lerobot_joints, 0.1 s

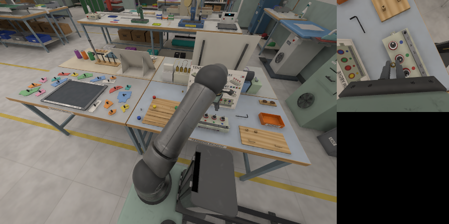R joints 119 47 14 80 144 -59 -70, -249 -545 120, -32 12 -94, 34 94 1, 14. Torso joints 508. Base. Camera -48 75 735, 16 -62 -77, -97 -25 0
{"j1.pos": 119.3, "j2.pos": 46.9, "j3.pos": 13.6, "j4.pos": 80.5, "j5.pos": 144.3, "j6.pos": -59.2, "j7.pos": -69.9, "grip.pos": 13, "t1.pos": 508.3, "forward.pos": 0.0, "left.pos": 0.0, "turn_left.pos": 0.0}

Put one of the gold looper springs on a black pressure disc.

{"j1.pos": 121.6, "j2.pos": 47.8, "j3.pos": 11.2, "j4.pos": 79.0, "j5.pos": 145.2, "j6.pos": -59.6, "j7.pos": -68.9, "grip.pos": 7, "t1.pos": 508.7, "forward.pos": 0.0, "left.pos": 0.0, "turn_left.pos": 0.0}
